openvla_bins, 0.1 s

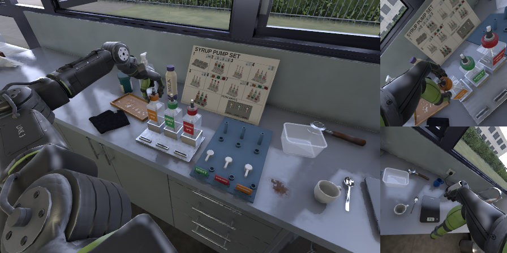R 492 19 292, 0 76 65, 74 -44 51, 96, tips 15 -12 123, 21 106 124, 4 106 125, -13 107 122, -28 104 102. L -147 -121 752, 0 76 65, -67 48 -56, 39, tips 15 -20 124, 24 -74 125, 6 -73 125, -10 -39 63, -21 -40 58. Base. Head 48 41. Camera 578, 0 -76 -66

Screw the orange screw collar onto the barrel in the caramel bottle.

128 128 128 128 128 128 255 128 128 128 128 128 128 128 128 128 128 128 128 128 128 128 128 128 128 128 102 106 103 128 128 128 128 128 128 128 128 128 128 128 129 128 128 128 128 128 128 128 128
